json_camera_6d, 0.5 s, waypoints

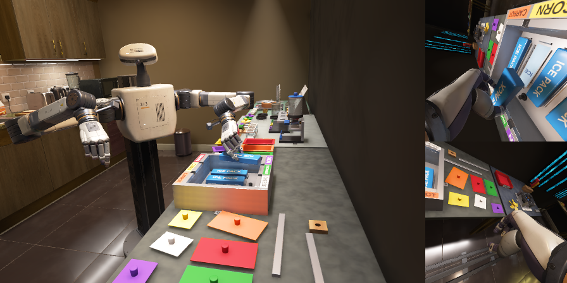R -354 69 898, 7 96 27, 59 18 -79, 13, tips 15 27 124, 15 67 125, 6 44 74, -10 40 66, -21 39 59. L 104 54 1082, 56 83 -2, 42 -27 86, 29, tips 16 -16 124, 16 -75 126, 6 -45 63, -10 -42 56, -22 -42 51. Base. Camera 1282, -6 -96 -27
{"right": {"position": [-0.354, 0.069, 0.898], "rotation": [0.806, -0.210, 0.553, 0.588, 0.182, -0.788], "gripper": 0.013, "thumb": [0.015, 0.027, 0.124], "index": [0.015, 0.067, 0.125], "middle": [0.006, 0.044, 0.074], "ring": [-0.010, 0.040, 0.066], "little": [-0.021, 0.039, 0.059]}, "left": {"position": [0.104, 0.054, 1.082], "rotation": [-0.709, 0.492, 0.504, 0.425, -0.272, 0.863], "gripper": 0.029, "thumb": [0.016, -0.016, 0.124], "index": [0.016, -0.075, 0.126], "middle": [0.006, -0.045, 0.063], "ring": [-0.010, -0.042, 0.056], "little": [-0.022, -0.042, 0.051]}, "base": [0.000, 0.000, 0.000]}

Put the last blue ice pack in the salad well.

{"right": {"position": [-0.354, 0.069, 0.899], "rotation": [0.807, -0.213, 0.551, 0.586, 0.181, -0.790], "gripper": 0.013, "thumb": [0.015, 0.027, 0.124], "index": [0.015, 0.067, 0.125], "middle": [0.006, 0.043, 0.074], "ring": [-0.010, 0.040, 0.065], "little": [-0.021, 0.039, 0.059]}, "left": {"position": [0.029, 0.110, 1.068], "rotation": [-0.758, 0.536, 0.371, 0.257, -0.276, 0.926], "gripper": 0.014, "thumb": [0.017, -0.038, 0.119], "index": [0.018, -0.052, 0.119], "middle": [0.006, -0.045, 0.063], "ring": [-0.010, -0.041, 0.056], "little": [-0.021, -0.041, 0.052]}, "base": [0.000, 0.000, 0.000]}
